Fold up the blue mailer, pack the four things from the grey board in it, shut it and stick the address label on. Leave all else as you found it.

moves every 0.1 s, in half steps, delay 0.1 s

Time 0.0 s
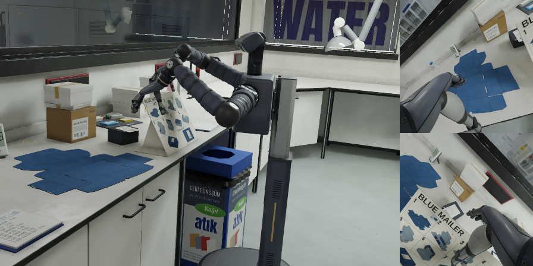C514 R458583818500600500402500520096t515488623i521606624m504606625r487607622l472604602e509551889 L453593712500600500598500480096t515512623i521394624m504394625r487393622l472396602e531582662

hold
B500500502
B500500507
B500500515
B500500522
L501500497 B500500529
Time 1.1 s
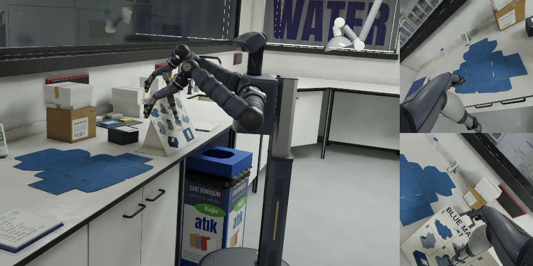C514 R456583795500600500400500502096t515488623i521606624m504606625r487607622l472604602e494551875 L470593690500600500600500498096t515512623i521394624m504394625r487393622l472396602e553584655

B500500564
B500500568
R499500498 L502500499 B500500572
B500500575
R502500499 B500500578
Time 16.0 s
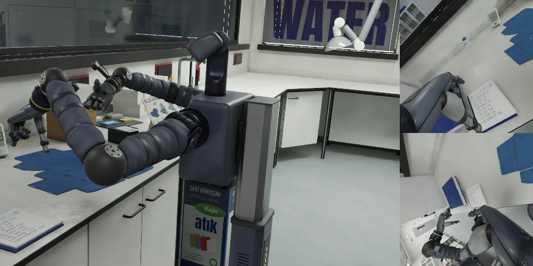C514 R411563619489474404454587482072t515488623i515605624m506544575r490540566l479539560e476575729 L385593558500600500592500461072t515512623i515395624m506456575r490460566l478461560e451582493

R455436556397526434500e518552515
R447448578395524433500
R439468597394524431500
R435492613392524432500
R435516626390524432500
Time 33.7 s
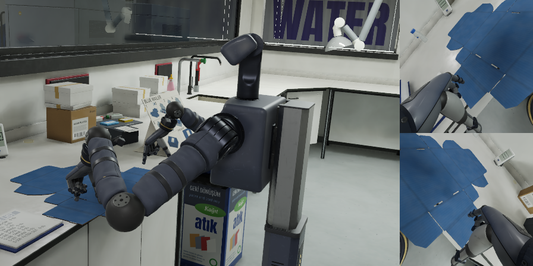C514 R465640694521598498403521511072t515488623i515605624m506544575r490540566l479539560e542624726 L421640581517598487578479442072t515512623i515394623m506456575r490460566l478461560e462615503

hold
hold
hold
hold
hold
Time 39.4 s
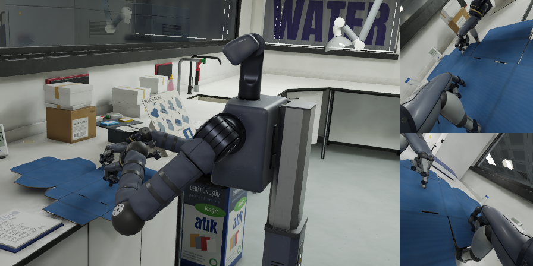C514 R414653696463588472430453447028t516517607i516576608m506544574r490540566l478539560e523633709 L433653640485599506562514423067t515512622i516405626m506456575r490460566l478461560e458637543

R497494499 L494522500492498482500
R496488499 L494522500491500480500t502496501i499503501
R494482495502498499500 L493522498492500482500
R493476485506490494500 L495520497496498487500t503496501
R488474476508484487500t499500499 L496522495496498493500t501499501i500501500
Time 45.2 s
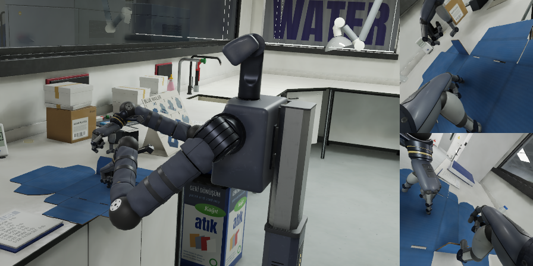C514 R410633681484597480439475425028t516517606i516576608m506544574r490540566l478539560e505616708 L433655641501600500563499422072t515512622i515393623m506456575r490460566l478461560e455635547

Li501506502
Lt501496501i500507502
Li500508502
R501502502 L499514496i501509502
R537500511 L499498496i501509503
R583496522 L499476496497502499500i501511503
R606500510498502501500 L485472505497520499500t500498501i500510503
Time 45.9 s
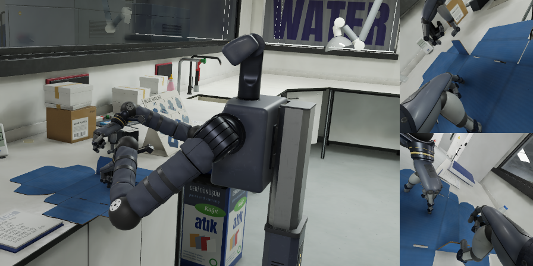C514 R413634682484597480439475425028t516517606i516576608m506544574r490540566l478539560e508617710 L432654640501600500563499423069t516510623i516396624m506456575r490460566l478461560e455635547

R609506486497504503500 L468484512500546500500t499503500i499498500
R599518456497508503500 L456496514503558501500i499491498
R590526433496510501500 L452500513503560501500i499491497
R589530423494508502500 L454504513503558501500
R590528425493508504500 L461508515503552501500t500501500i500497499
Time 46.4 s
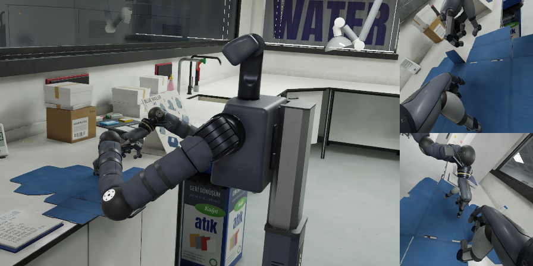C514 R441636676480596480435472429028t516517606i516576608m506544574r490540566l478539560e534630719 L424651643500600499528499404070t516512623i515397625m506456575r490460566l478461560e449628548

R590528425493510504500 L476522512500534500500
R586530422494514506500 L493538504
R566538410491522511500 L499532498
R541546397486530517500 L500520494500500500500
R523550400486532517500e572584383 L499520496
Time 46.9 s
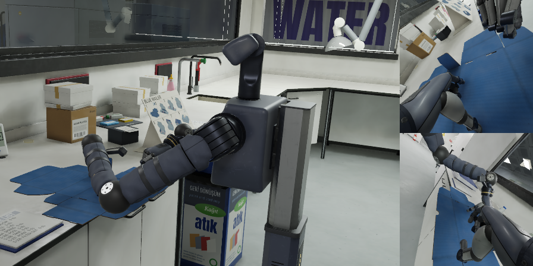C514 R463645654471593477428463441028t516517606i516576608m506544574r490540566l478539560e557641714 L418655646500600500502500400073t515513623i515395624m506456575r490460566l478461560e447625552

R514548412488528516500e571574366 Lt500498501i501499500
R503548432493518511500e551546396
R492550454
R489536478
R492516494 Li501500500
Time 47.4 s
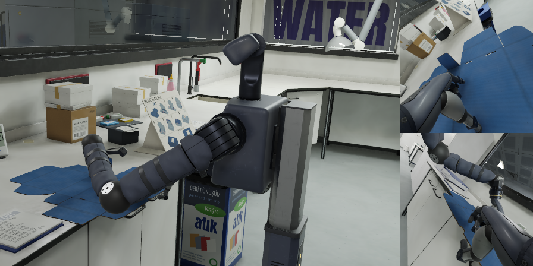C514 R466658632455586476423450460028t516517606i516576608m506544574r490540566l478539560e572656687 L418655646500600500502500400073t515512623i515394623m506456575r490460566l478461560e447625552

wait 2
Lt500497501
Li501500500
hold
R493502504
R480502509
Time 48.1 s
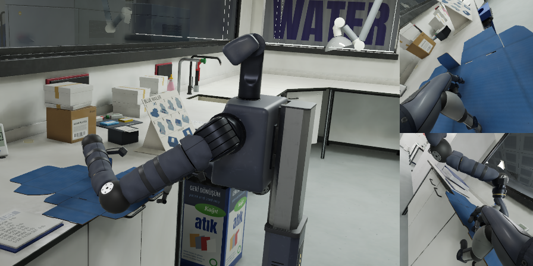C514 R465659631456586477424450460028t516517606i516576608m506544574r490540566l478539560e572657686 L418655646500600500502500400073t515513623i515394623m506456575r490460566l478461560e447625552

R468500512
R466498513 Lt500497501
R472494511 Li502501501
R485486507 Li501501500
R493474504 Li501502501
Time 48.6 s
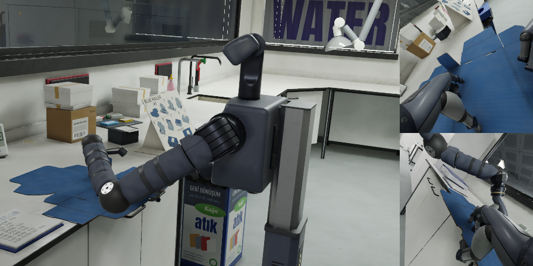C514 R459659634456587477423450460028t518517607i516576608m506544574r490540566l478539560e565656688 L418655646499600500502500400073t514513623i515393623m506456575r490460566l478461560e447625552

R490464503t498501500 Lt501496501i502503501
R487458504
R480454509t497501500
R470452512 Lt503496501
R461454515t496502499 Lt504497501
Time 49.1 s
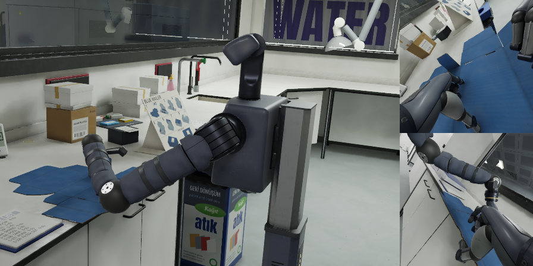C514 R456649635455586477423450460029t518516607i516576608m506544574r490540566l478539560e559656689 L418655646499600500502500400072t514513622i515396624m506456575r490460566l478461560e447625552

R454460519 Lt503499500
R448470523t496503498 Lt502501499i502500500
R447480523t496502498 Lt502503499
R445490524t496502498 L503520495t502504499
R443498525t496502498e461490502
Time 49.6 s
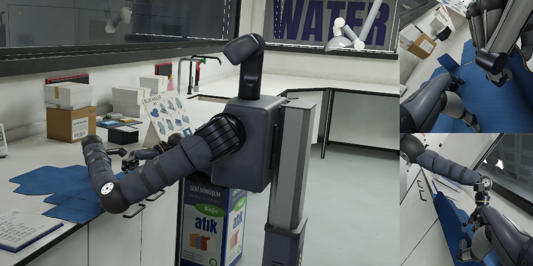C514 R445641639456587476423450460028t517517607i516576608m506544574r490540566l478539560e545654692 L418655646499600501502501400073t515514621i515396624m506456575r490460566l478461560e447626552

R447508523e470492499 Li502499500
R454518519e478492503
R463522516t497500499
R471522514 Li502499500
R480518509t498499500
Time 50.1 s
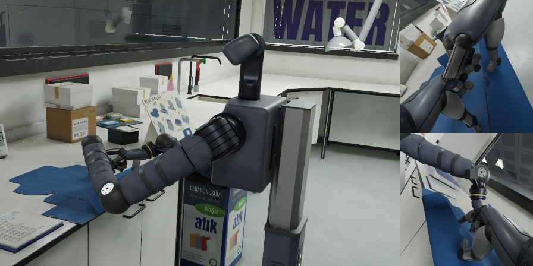C514 R434644644456587476423450460026t515519606i516576608m506544574r490540566l478539560e538651693 L418655646499600501502501400074t515515621i515395624m506456575r490460566l478461560e447626552

R491508505t498499500
R506496498 L501520496497500499500
R524484490 L501518497
R543480484500500500500t499498500 L501514497
R556484478 Li502501500
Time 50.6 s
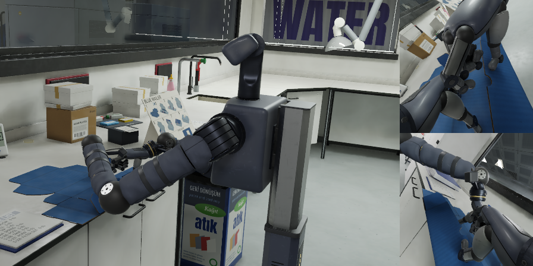C514 R435642643456587477423450460026t514519606i516576608m506544574r490540566l478539560e538651693 L418655646499600501502501400076t515516621i515394623m506456575r490460566l478461560e447626551

R561492474 L503514495
R563492482t501499500 Lt501501499
R569478505 Li502502501
R560470518t502500500 Lt500501499
R534482514 L503512497i501503501
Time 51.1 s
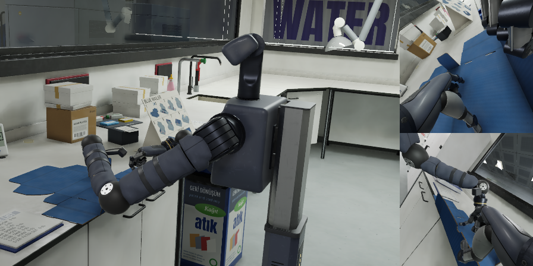C514 R454637640455586477423450460028t515517606i516576608m506544574r490540566l478539560e549654693 L418655646499600501502501400076t516515621i516393623m506456575r490460566l478461560e447626551

hold
Li502504502
Li502506502
Li502508502
Li502508502
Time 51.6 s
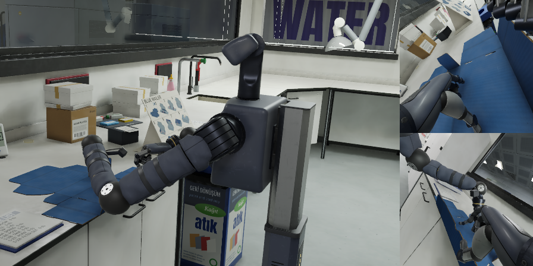C514 R457635641456587477423450460028t516517606i516576608m506544574r490540566l478539560e552653696 L418655646499600501502501400076t515516620i515394623m506456575r490460566l478461560e447626551

Li502509503
Li502511503
Li502512504
R501500504t499497502i499503502 Li502514504
R522496535506494492500t499492510i499511514
R543490570513486481500t499486516i499516517e518452582
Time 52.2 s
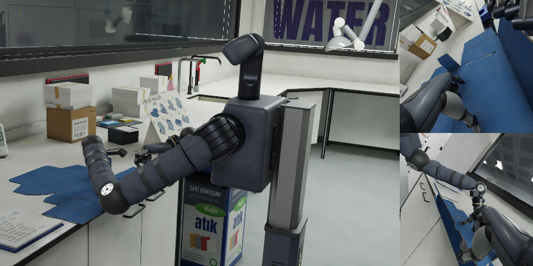C514 R458635642457587477423451459031t516515608i516578610m506544574r490540566l478539560e552653696 L418655646499600502502502400076t515517620i516396624m506456575r490460566l478461560e447626551

R556486589516482478500t498483514i500515512e527434596 L501514496
R559486592516480478500t502488507e534428592 Lt499500500
R559488592515480476500t502493502i500504501e539426582 Li501511502
R556488591515482476500t501497501e541426569
R553496588514482479500t499498500e548434552
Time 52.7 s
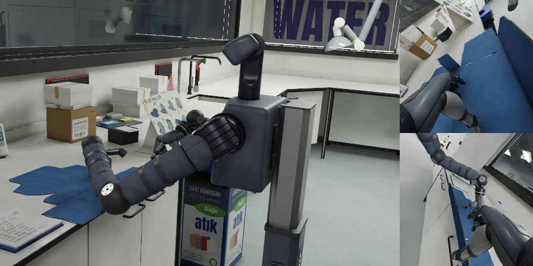C514 R472632664476596484424471442058t516497624i515597626m506544574r490540566l478539560e560636719 L418655646499600503502503400075t515517619i516398625m506456575r490460566l478461560e448626551

R550508583511484482500e553446535
R537536562506490487500
R518562538 Li501511503
R505572517
R499566504
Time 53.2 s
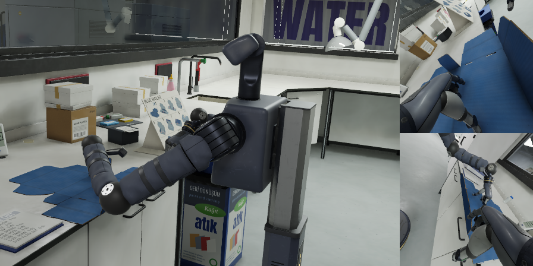C514 R484641683490599490428486432061t515495624i515598626m506544574r490540566l478539560e574625726 L418655646499600503502503400075t515517619i516398625m506456575r490460566l478461560e448626551

R498542501 Li501511502
R498516501
hold
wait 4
R499498498
hold
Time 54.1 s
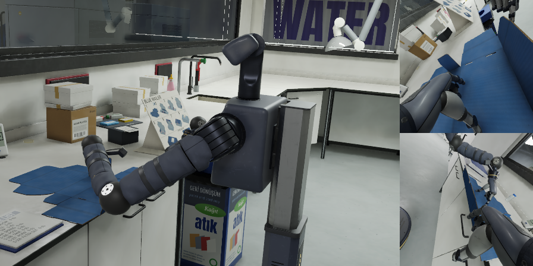C514 R484648684490599490428486432061t515495624i515598626m506544574r490540566l478539560e578628723 L418655646499600503502503400075t515517619i515398624m506456575r490460566l478461560e448626551

hold
hold
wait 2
R490496507
R477490514
R462484518
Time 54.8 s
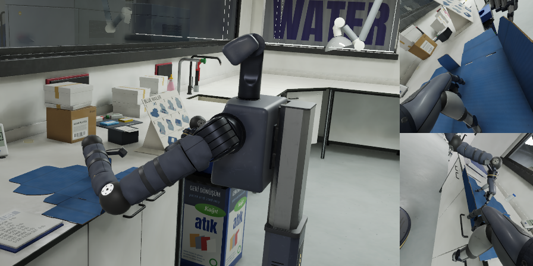C514 R483647685490599490428486432061t515495624i515598626m506544574r490540566l478539560e577628723 L418655646499600503502503400075t515517619i515398624m506456575r490460566l478461560e448626551

R450482520500502500500 Li501511503
R446488521500506500500
R447496517500512500500i500501499
R446500507500518500500
R441500494500520500500
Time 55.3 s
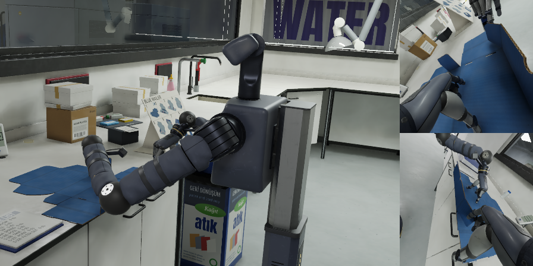C514 R470644689490599491424486437060t515495624i516597626m506544574r490540566l478539560e565629724 L418655646499600503502503400075t514517619i515398625m506456575r490460566l478461560e448626551

R443500478503520501500i499503499
R449500466503520501500
R458500453500520500500e455528470
R465500444500522500500
R478500438500520500500i500502500
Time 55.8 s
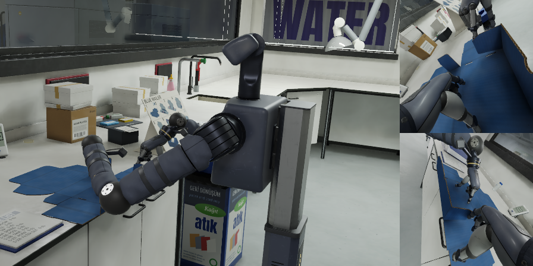C514 R457644681488599493413487453061t515495624i515598625m506544574r490540566l478539560e551635719 L418655646499600503502503400075t514517619i515398625m506456575r490460566l478461560e448626551

R491500432501520502500
R504500434501520502500
R515500436500518500500
R522502445500516500500i501500500
R527502454500514500500
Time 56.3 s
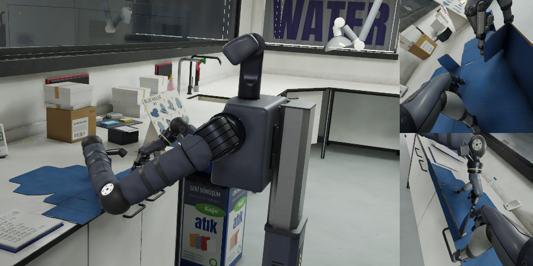C514 R457644664487599496406486470062t515495624i514599625m506544574r490540566l478539560e544642710 L418655646499600503502503400075t514517619i515398625m506456575r490460566l478461560e448626551

R528502464499512498500
R528500474499510498500
R520500483i501499501
R508502493 Li500511502
R487502511500496500500i500498501
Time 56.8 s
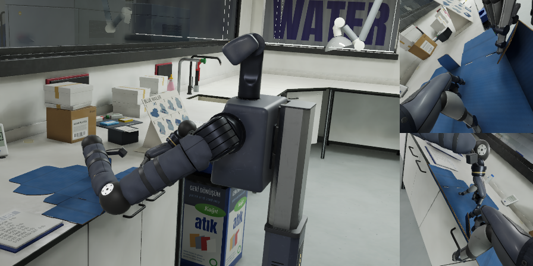C514 R464644656486599496403486478062t515495624i515600625m506544574r490540566l478539560e545646705 L418655646499600503502503400075t514517619i515398625m506456575r490460566l478461560e448626551

R468500525502490499500i500498500
R459500542502484499500i500498500
R459502557500480500500
R471500568498480501500 Lt501500501
R484494568498482501500i500501500 Li501511503
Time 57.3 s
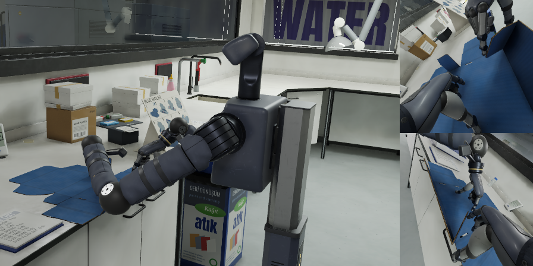C514 R457644665487599496406487468061t515495624i515597626m506544574r490540566l478539560e543641710 L418655646499600503502503400075t514517619i515398625m506456575r490460566l478461560e448626551

R490472556500486500500
R491446538500490500500t500505500i500497500
R494426527500492500500t500510498i500489495
R498424521500494500500t500512492i500490494e466468517 Li501510502
R499452511t500512486i500489486 Li501509502
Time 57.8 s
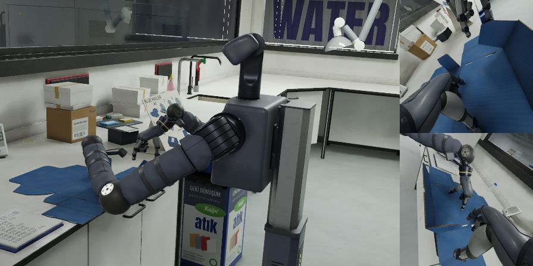C514 R454631679487599494411486456048t516503623i515589623m506544574r490540566l478539560e542632719 L418655646499600503502503400076t515518620i515398625m506456575r490460566l478461560e448626551

R499484503t501511485i501489486
Rt500505491i500496492 Lt500498500
Rt500504495i500497496
Rt499505499i500496500m500500499r500500499l501500499 Lt500498500
Rt500502499i500498498m500500501r500500499l501500500
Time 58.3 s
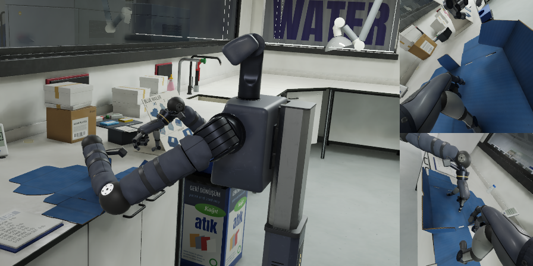C514 R454627680487599493412486455030t516516607i516578609m506544574r490540566l478539560e539630720 L418655646499600503502503400075t515517620i515398625m506456575r490460566l478461560e448626551

Rt501505499i501496498m500500499l500500499 Li501510502
R498502501t500499499i500501499m500500501r500500501l500500501
hold
hold
Rt500499500
hold
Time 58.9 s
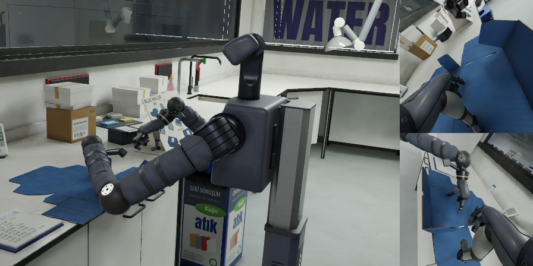C514 R454627680487599493412486455028t516518606i516576608m506544575r490540566l479539560e539630720 L418655646499600503502503400075t515517619i515398625m506456575r490460566l478461560e448626551

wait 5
R525522513500506500500
R552542525499512503500
R562548531497516505500
R558548530497518505500
R538546526499524509500
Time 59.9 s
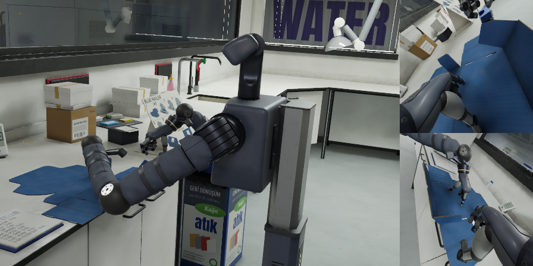C514 R462633683486599494410484460028t516518606i516576608m506544575r490540566l479539560e555632722 L418655646500600503502503400075t515517619i515398625m506456575r490460566l478461560e448626551

R516544522498532513500
R507544521499536515500e563536455
R504544520499536515500 Li502511503
R502542518497536518500
R499542517499532517500
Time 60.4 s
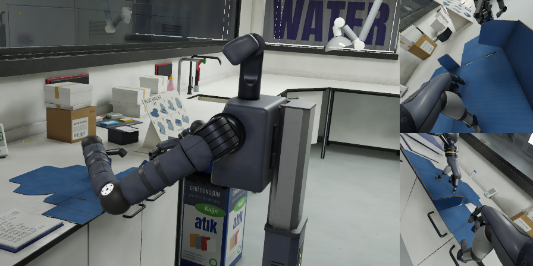C514 R469645690473596497405473487028t516518606i516576608m506544575r490540566l479539560e576640713 L418655646500600503502503400075t515517620i515398625m506456575r490460566l478461560e448626551

R496540514502526518500
R490538509502520520500
R490540507502516520500
R492536507502516518500 Li501510502
R495522504502510512500
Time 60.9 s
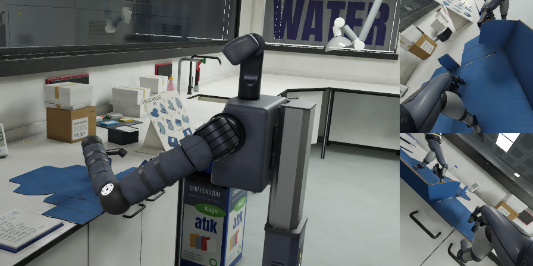C514 R467657695455589506412454512028t516518606i516576608m506544575r490540566l479539560e586649694 L418655646499600503502503400074t515517620i516398625m506456575r490460566l478461560e448626551

R498508501
R498502501
hold
hold
hold
R496500501
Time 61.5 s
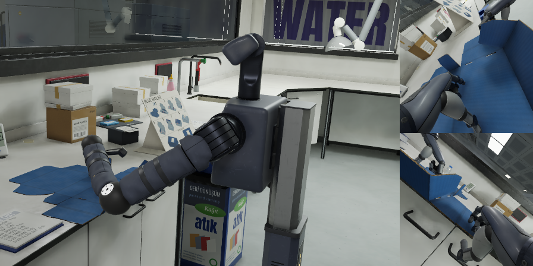C514 R467660695450586509415450515028t516518606i516576608m506544575r490540566l479539560e588651688 L418655646499600503502503400074t515516620i516398625m506456575r490460566l478461560e448626551

R485500505
R472500511
R462500514 Li501511502
R462498514
R479490513
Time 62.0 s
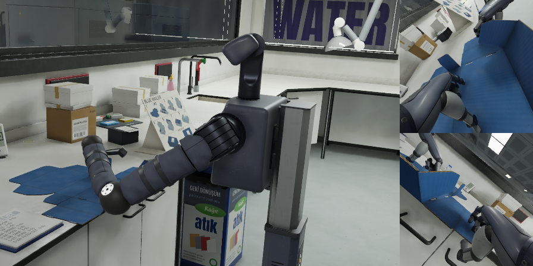C514 R460659698451587508415450515028t516518606i516576608m506544575r490540566l479539560e583652690 L418655646499600503502503400074t515517620i516398625m506456575r490460566l478461560e448626551

R495480510
R503470510
R503460510499498498500
R499448504501486496500
R496440493500472494500
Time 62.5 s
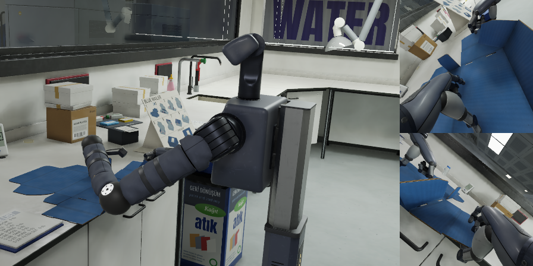C514 R460652700451587507414451513028t516517606i516576608m506544575r490540566l479539560e579651695 L418655646499600503502503400075t515517620i515398624m506456575r490460566l478461560e448626551

R491434478499460490500
R486430462499454490500
R482430449501452489500e439442572
R478434438501452491500e423458548
R475442428501462496500
